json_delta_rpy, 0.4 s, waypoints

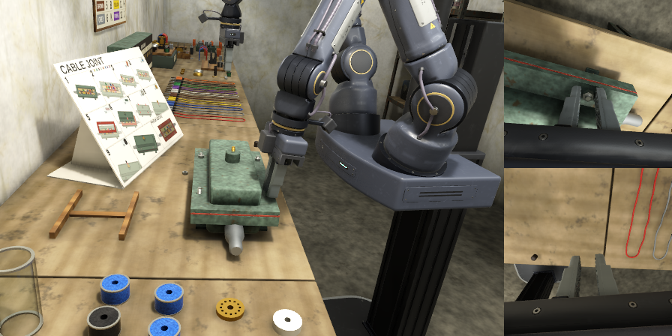R 392 -434 219, 0 0 -100, 0 -100 0, 18. L 414 215 88, 13 -1 -99, -5 100 -2, 17. Base. Camera 655 908 427, -25 -89 -38, -97 24 9

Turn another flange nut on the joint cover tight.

{"left": {"position": {"x": 3.2, "y": 0.8, "z": 0.0}, "rotation": {"roll": 0.0, "pitch": 0.1, "yaw": 0.0}, "grip": 0.09}, "base": {"forward": 0.0, "left": -0.1, "turn_left": 0.0}}
